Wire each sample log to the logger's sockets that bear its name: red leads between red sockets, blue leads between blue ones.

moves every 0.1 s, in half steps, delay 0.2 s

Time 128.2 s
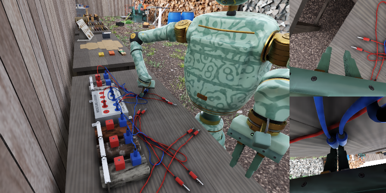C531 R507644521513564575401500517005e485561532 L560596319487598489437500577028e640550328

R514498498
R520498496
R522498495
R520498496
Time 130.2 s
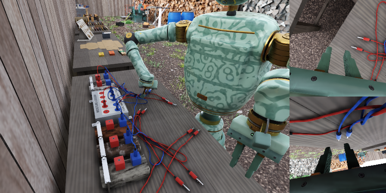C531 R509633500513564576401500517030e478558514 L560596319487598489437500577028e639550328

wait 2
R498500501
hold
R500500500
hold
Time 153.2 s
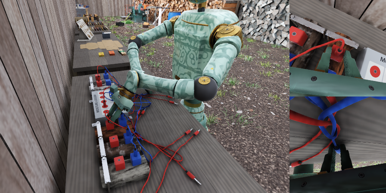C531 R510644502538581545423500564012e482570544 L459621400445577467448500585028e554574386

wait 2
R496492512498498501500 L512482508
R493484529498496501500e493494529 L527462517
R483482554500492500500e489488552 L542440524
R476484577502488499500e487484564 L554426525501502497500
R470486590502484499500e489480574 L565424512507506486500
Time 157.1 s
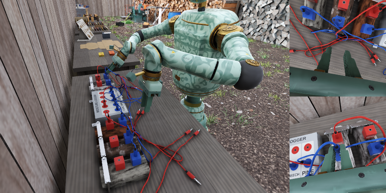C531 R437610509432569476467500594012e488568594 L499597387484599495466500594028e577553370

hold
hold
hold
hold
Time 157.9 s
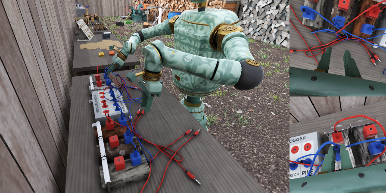C531 R437612509432569476467500594012e489569593 L499597387484599495466500594028e577553370

R500520500
R500520500
hold
hold
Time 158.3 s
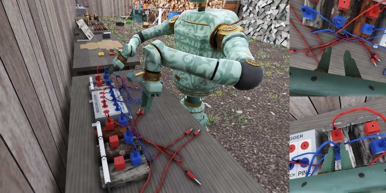C531 R437616509432569476467500594012e489571593 L499597387484599495466500594028e577553370

hold
hold
hold
hold
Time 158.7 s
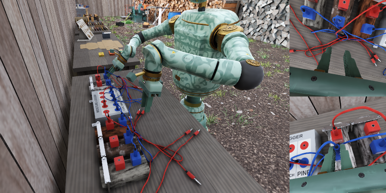C531 R437616509431569476467500594012e489571593 L499597387484599495466500594028e577553370

R500516500
R500526500
R500534500
R500538500
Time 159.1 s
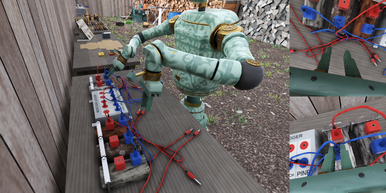C531 R437618509431568476467499594013e490572593 L500597387484599495466500594028e577553370

R500546500e500510494
R500548500
R500536500
hold
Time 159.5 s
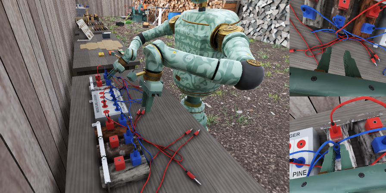C531 R437621509430567476467500595012e490573593 L500597387484599495466500594028e577553370

hold
hold
R500520500 L494504507501492493500
R500510500503500492516 L496508521505482487500
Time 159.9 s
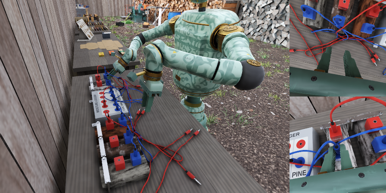C531 R437621509429567476467500595012e490573593 L500596387484599495466500594028e577553370

R500506500 L496516547509472481500
L498524574512464478500
L501532592512464478500
L501536601511468480500
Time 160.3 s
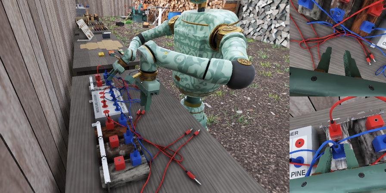C531 R437622509431569477467499594028e490573592 L499600396497600499449499586028e568553372

L499538602513470484500
R503498501 L499540602514472486500
R515484505 L501544601514474488500
R532468510 L500546600516474487500
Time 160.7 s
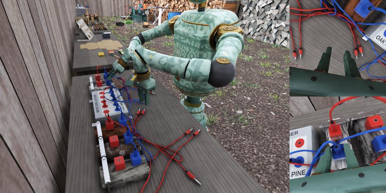C531 R437622509432569477467499594028e490573592 L499608418510599509431500572028e557555378

R550448516 L502550599516472487500
R561434522499500498500 L501554597517470489500
R556426535503500486500e504452537 L501562591520468490500
R540428550508500473500e502434540 L500566578521468489500
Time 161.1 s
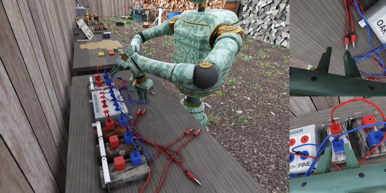C531 R446612513432569477467500594028e491569598 L499619438516596522418501557028e549562385

R513442573514500460500 L499560556520472492500
R487458590517500452500 L500546532516478496500
R471468598517500447500 L499524513
R469476593517500447500
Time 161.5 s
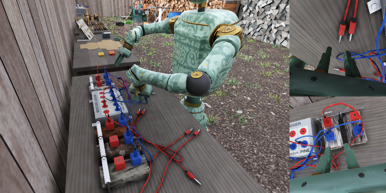C531 R450600527452586484467499594028e493556607 L499631451517591538408501539028e548572389

R475486571514500455500 L500502500500500500500
R483492544512500465500
R492496518 L502500499
R498498505504500494500
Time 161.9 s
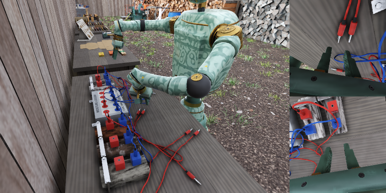C531 R444597542481598493466500594028e492550607 L498632452516591539407500538028e549573389

hold
hold
L501520502500500500490
L501540502500500500487
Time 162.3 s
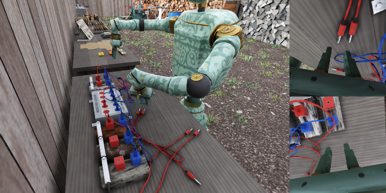C531 R444597543484599495466500594028e492550606 L499632452516591539407500538028e549573389

L503546501
L502540499
L502532499
L501522502
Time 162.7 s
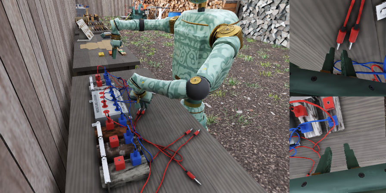C531 R444597543484599495466499594028e492550606 L499641452516591539407500538015e549577391

L501512502
hold
L502500499
L502498499500500500485
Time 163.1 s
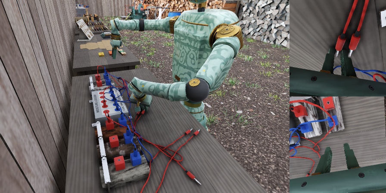C531 R444597543484599495466499594028e492550606 L499644452516591539407500538015e549579392

hold
hold
L500500500
hold
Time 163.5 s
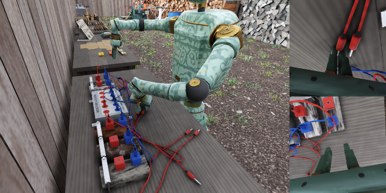C531 R444597543484599495466499594028e492550606 L499644452516591539407500538005e550579392

hold
L520498507500506500500
L539498516500514500500e515508494
L554498521500520500500
L562496524500524500500
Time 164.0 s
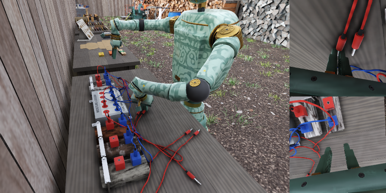C531 R444597543484599495466499594028e492550606 L503644453518591538409500542005e551579392

L565496525500526500500
L562498524502526499500
L557500522502522499500
L546500518499518498511
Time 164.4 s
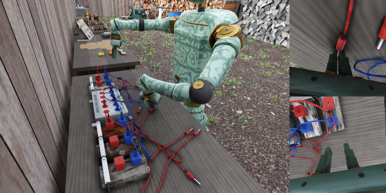C531 R444597543484599495466499594028e492550606 L516643458524591535418500558005e554580390

L526500511
L510500504500504500500
hold
L499496498502500499504
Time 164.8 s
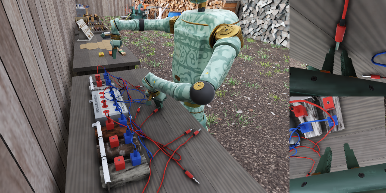C531 R444597543484599495466499594028e492550606 L522644461527591532423500564016e554581390

L499482498
L497466497501500497510
L485456485511498489500
L471454467524496479500
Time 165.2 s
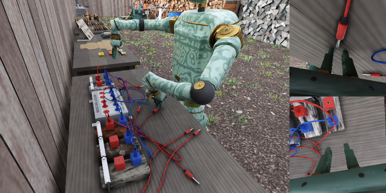C531 R444597543484599495466499594028e492550606 L522640460528590533423500564030e554579389

L456464451532496474500
L447476444534494473500
L453490450533494476500
L465500462528496480500
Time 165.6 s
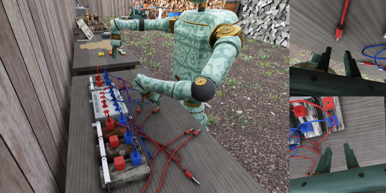C531 R444597542484599495466499594028e492550606 L513632451541576551421501562030e552575388

L483504481514498488500
L496502495505500496500
hold
hold
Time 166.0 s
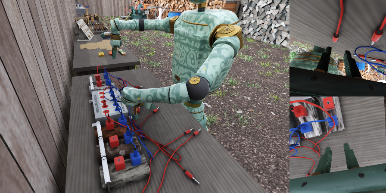C531 R444597543484599495466499594028e492550606 L508632446547564561420500560030e549576392

L516516507498500501497
L529532514498502501495
L533538517
L523536514
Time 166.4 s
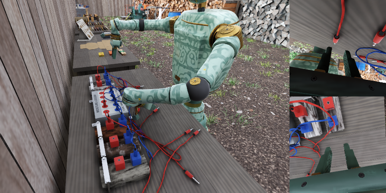C531 R444597543484599495466499594028e492550606 L511636447547564561421500561025e550578391

L515532509
L507524506
L503512503
hold
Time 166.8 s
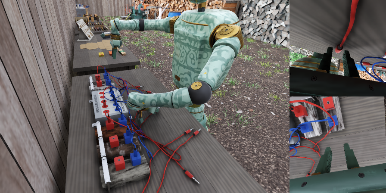C531 R444597543484599495466499594028e492550606 L514643450547564560421500561025e552582393

hold
L500500500500500500494
hold
hold
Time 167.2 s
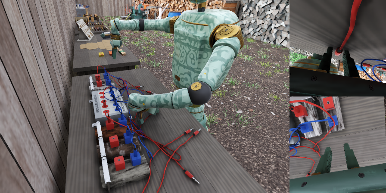C531 R444597543484599495466499594028e492550606 L514643450547564560421500561020e552582393

hold
L502498499500500500481
hold
hold
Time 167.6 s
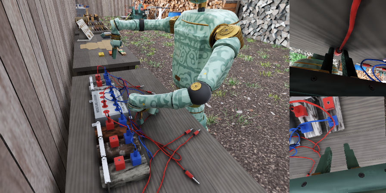C531 R444597543484599495466499594028e492550606 L514643450547564561421500561012e552582393

L501500502
hold
hold
hold
L500482500498500501500
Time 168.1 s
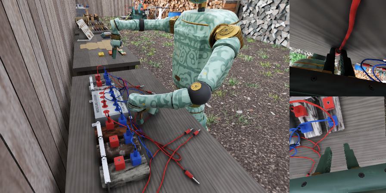C531 R444597543484599495466499594028e492550606 L514643450547564560421500561012e552582393

L496460500
L489432500493502505500
L480410499487504510500e489452479
L468400500477508518500
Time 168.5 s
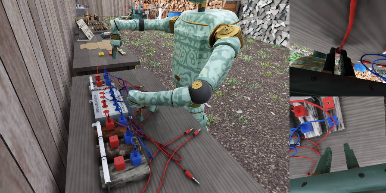C531 R444597543484599495466499594028e492550606 L513636450546567559421500562012e552578390

L456402503471510525500
L439408504467510529500
L428416504465510532500
L415424505466512533500
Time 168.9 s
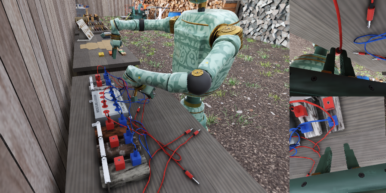C531 R444597543484599495466499594028e492550606 L504616450537584541425500566012e545564389

L406432504464512534500
L398446505463512537500
L390456506463514541500e448464563
L386468506462514544500e454480567
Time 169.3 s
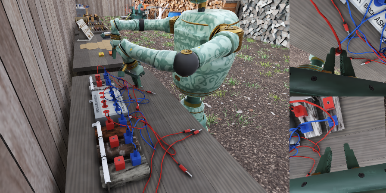C531 R444597543484599495466499594028e492550606 L485601451517597515431501572012e533550398

L383482505461514546500
L388498505463514548500
L396514504464514549500
L409530505464514549500
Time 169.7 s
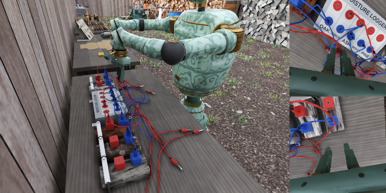C531 R444597543484599495466499594028e492549606 L461597452485598488438501579012e524547412

L422544506466514549500
L441562503473514544500
L457576500480512534500
L476570499489506520500
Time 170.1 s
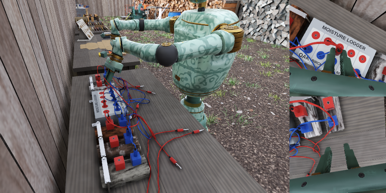C531 R444597543484599495466499594028e492549606 L444606453453582469446501584012e522555420

L488554498
L497530499498502501500
hold
hold
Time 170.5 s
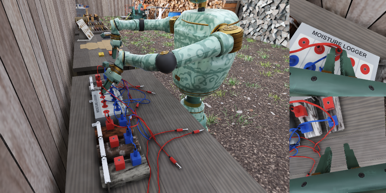C531 R444597543484599495466499594028e492549606 L440616453445576466448501585012e522562423

hold
hold
hold
hold
hold
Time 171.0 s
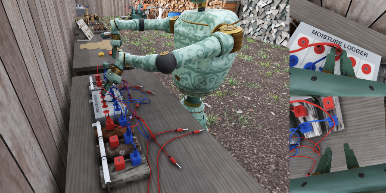C531 R444597543484599495466499594028e492549606 L440617453445576466448501585012e522562423

hold
L499510503
L501518502
L510514494
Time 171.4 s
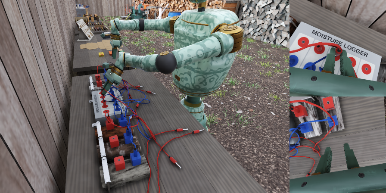C531 R444597543484599495466499594028e492549606 L440617453445576466448501585012e522563423

L523506482
L533500476
L533498476
L510494492e502492488
